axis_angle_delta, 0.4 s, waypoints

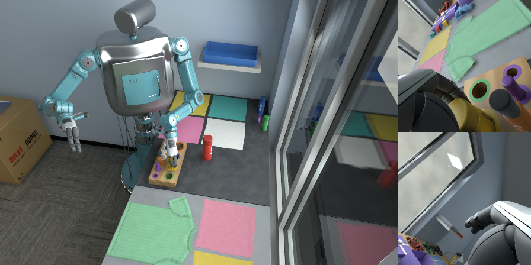R 557 -350 384, 74 7 -67, 66 6 75, 96, tips 15 -12 123, 21 106 124, 4 106 125. L 490 45 78, -1 0 -100, -100 8 1, 39, tips 15 -19 124, 21 -73 125, 4 -73 125. Base. Camera 1444 -196 1193, -68 28 -68, 36 93 2

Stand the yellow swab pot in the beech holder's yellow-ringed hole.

right position: 0.1 0.0 0.0; rotation: -0.48 -0.80 0.35 0.1; thumb: 0.0 0.0 0.0; index: 0.0 0.0 0.0
left position: 0.0 0.0 -0.1; rotation: -0.35 0.93 0.08 0.6; gripper: 4.6; thumb: 0.0 0.4 0.0; index: 0.0 -0.4 0.0; middle: 0.0 -0.4 0.0
base: 0.0 0.0 0.0
